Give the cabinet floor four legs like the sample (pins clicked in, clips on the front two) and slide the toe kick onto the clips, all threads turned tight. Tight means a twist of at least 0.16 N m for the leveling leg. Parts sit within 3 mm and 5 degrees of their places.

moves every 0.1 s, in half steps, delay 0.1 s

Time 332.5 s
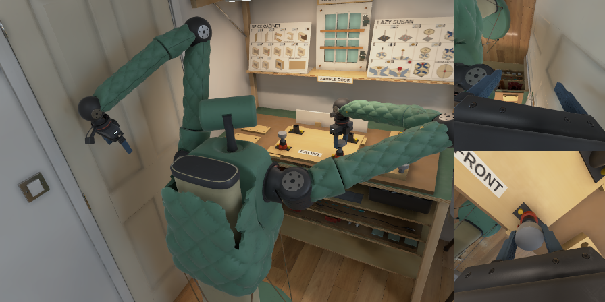C531 R614721591500600500597499525049e663644478 L368645523507594534420485558110e459555573

R496502501501614502500e495486506
R498502501501614502500
R498502501501612502500e495486504
R498502501502612501500
R498502501502614499500e495486506
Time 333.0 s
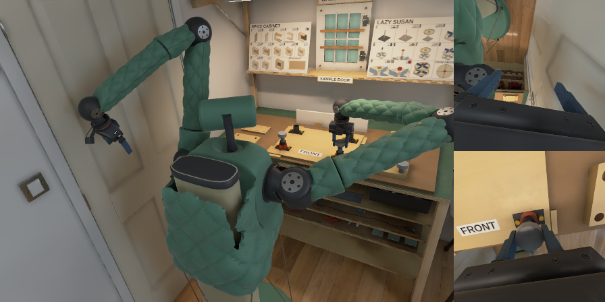C531 R614721592500600499574499432049e661639478 L367645523507594534420485558110e459555573

R498502501502616501500
R498502501502612501500e495484504
R498502501502614499500
R498504501502614499500e493482504
R498502501502616499500
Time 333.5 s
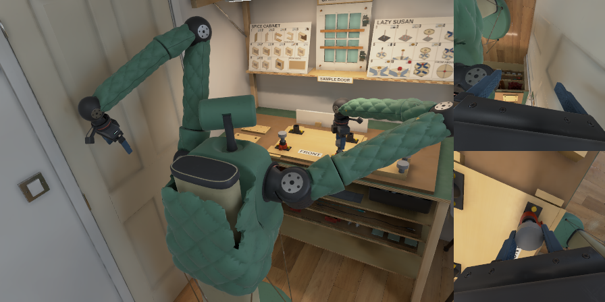C531 R614721592500600499492499400049e660635479 L367645523507594534420485558110e459555573

R498502501502614499500e492480507
R500502500502604499500
R499502498502566499500
R499502498502528499500
hold
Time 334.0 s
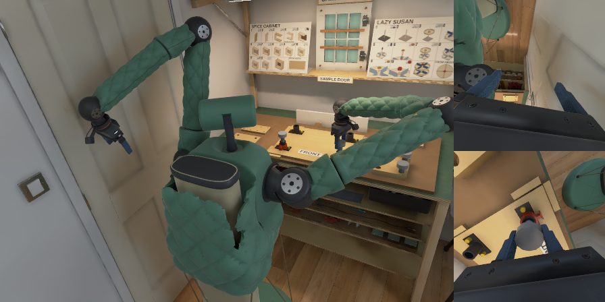C531 R614721592500600500423500436049e658631479 L367645523507594534420485558110e459555573

hold
R498498499500500500500
hold
hold
hold
R498496499
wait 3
R498496499500500500512
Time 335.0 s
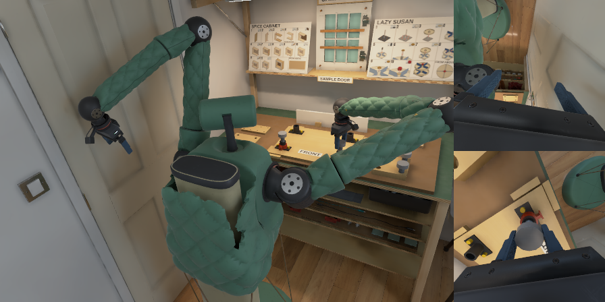C531 R614721592500600500423500437049e658631479 L368645523507594534420485558110e458555573

hold
hold
hold
hold
R496500501502472499500
R496502501502428499500
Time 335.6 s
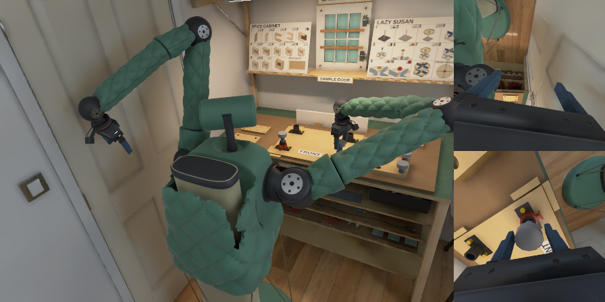C531 R614721591499600500424500436061e658631479 L368645523507594534420485558110e458555573

R498502499499398498500e510524505
R499500498499386498500
R498496501500384500500e507520504
R498498499500386500500
R496496499500386500500e507522504
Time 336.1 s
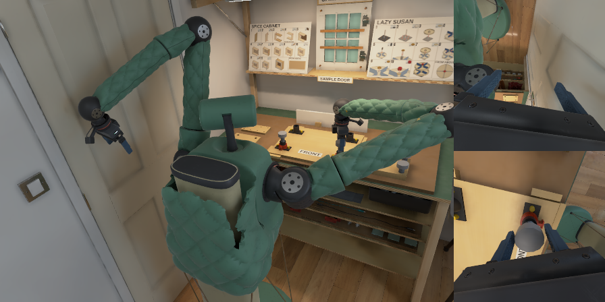C531 R614722592500600500496500400061e660636478 L368645523507594534420485559110e458555573

R498496499500386500500
R498496501500384500500e506518505
R498498499502384499500
R496498499502386499500e504516505
R498498499500386500500
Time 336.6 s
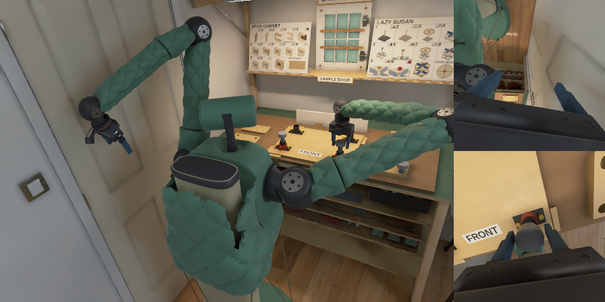C531 R614721592500600500583500445061e662641478 L368645523507594534420485558110e458555573

R498494501500386500500e504516507
R498496499500384500500
R498496499502386499500e503514503
R498498499502384499500
R496496499500384500500
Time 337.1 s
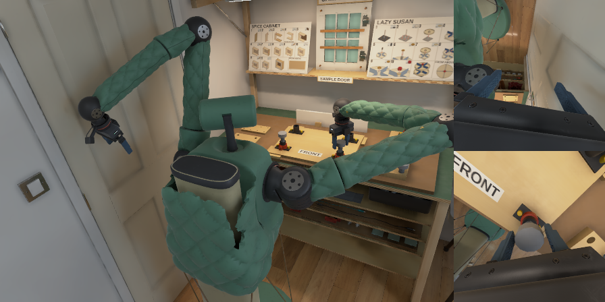C531 R614721592500600500591500542061e663645477 L368645523507594534420485559110e458555573

R496496499499386498500e504516507
R498496501499384498500
R498496501500386500500e503510503
R498498499500386500500
R498496499500384500500e503514503
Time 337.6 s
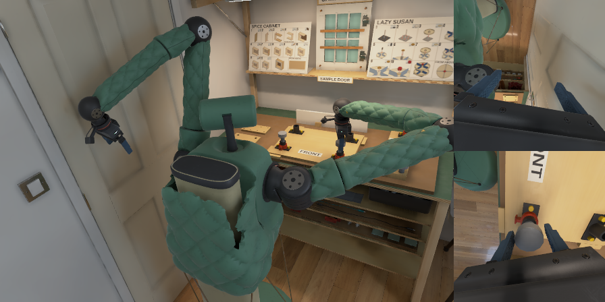C531 R614721592500600500511500599061e664649478 L368645523507594534420485559110e458555573

R496496499500386500500
R498496499500384500500e503512503
R498498499500386500500
R498496501500386500500e502514508
R496496499500384500500
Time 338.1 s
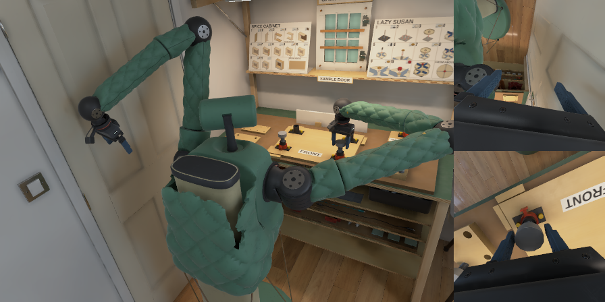C531 R614721592500600500421500561061e665652477 L368645523507594534420485559110e458555573

R498496499500384500500e502512506
R498496499502412499500
R498496499501458498500
R498498499499490498500
hold
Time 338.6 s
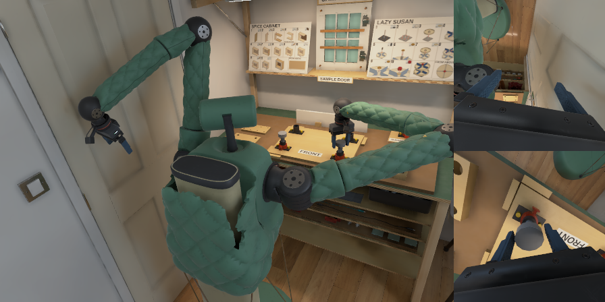C531 R614721591500600501401500485061e666655477 L368645523507594534420485558110e458555573

R498498501500500500460
R496496499500500500460
R498496499500500500460
hold
R498498499500500500490
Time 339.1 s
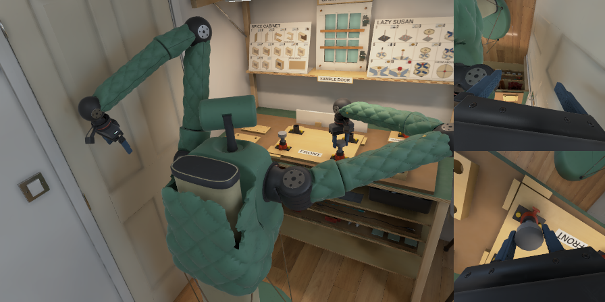C531 R614721592500600500401500484049e666655477 L368645523507594534420485558110e458555573

R496500499500510500490
R496502499500526500490
R498504499500554500500e499496504
R498504499500584500500
R498504499500604500500e497490505
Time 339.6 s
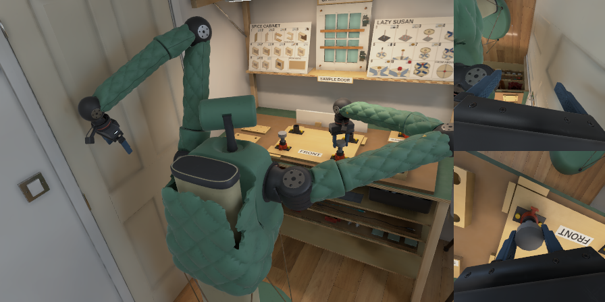C531 R614721592500600500400500504049e665654477 L368645523507594534420485558110e458555573

R498504499500612500500
R496504499500616500500e497490505
R496504499500614500500
R496504499500614500500e496490507
R496504499500612500500
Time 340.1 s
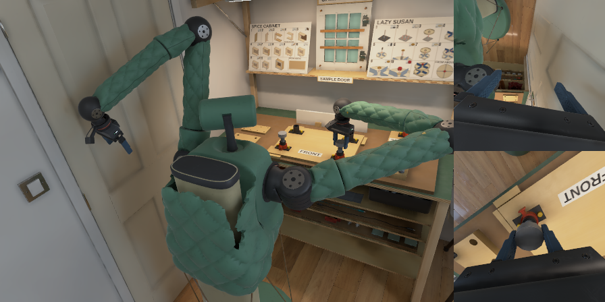C531 R614721592500600500455500589049e665651477 L368645523507594534420485558110e459555573

R496504499500614500500e497490505
R496504499500612500500
R496504499500612500500e496488507
R496504499500614500500
R496504501500614500500e496488507
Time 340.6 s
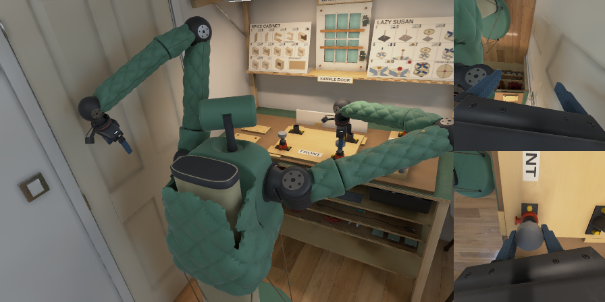C531 R614721591500600501542500591049e664648477 L368645523507594534420485558110e458555573

R496504501500612500500
R496504501500612500500e496486507
R496504499500612500500
R496504499500614500500e496488507
R498504501500614500500
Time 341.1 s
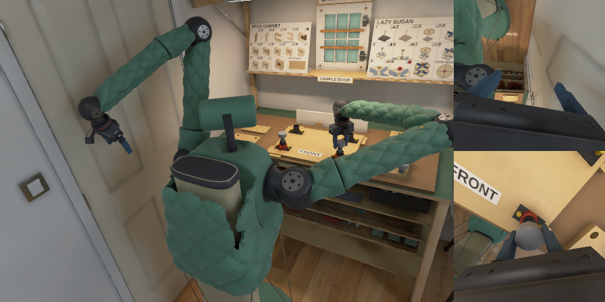C531 R614721592500600500599500514049e663645478 L368645523507594534420485558110e459555573

R498504501501612502500e495486506
R498504501500614500500
R498504499500614500500e495486506
R498504501502614499500
R498504501502614499500e494484506
